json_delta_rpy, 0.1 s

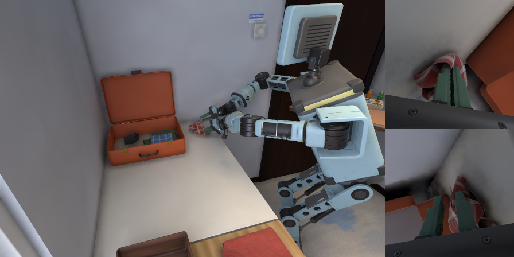R 699 -256 61, 90 8 -43, -43 -4 -90, 19. L 659 -143 29, 87 -4 -50, 45 48 75, 2. Base. Camera 378 1068 773, 25 -83 -50, -96 -27 -3

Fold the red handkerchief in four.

{"left": {"position": {"x": -0.4, "y": 0.0, "z": 2.0}, "rotation": {"roll": 1.0, "pitch": 0.0, "yaw": -0.5}, "grip": 0.00}}
